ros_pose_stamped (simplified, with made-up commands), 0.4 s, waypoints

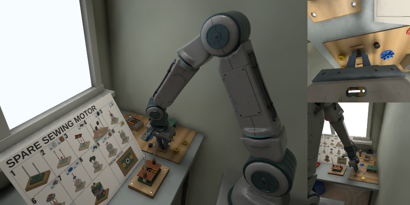R 433 -142 27, -4 -25 -97, 99 -13 0, 18. Base. Camera 173 511 626, 37 -79 -48, -90 -43 1
pose: {position: {x: 0.4331, y: -0.1421, z: 0.0268}, orientation: {x: 0.746, y: 0.653, z: -0.099, w: 0.084}}
gripper: {position: 0.0179}
base: {forward: 0.0000, left: 0.0000, turn_left: 0.000}

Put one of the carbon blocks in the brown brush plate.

pose: {position: {x: 0.4330, y: -0.1419, z: 0.0276}, orientation: {x: 0.746, y: 0.653, z: -0.096, w: 0.086}}
gripper: {position: 0.0000}
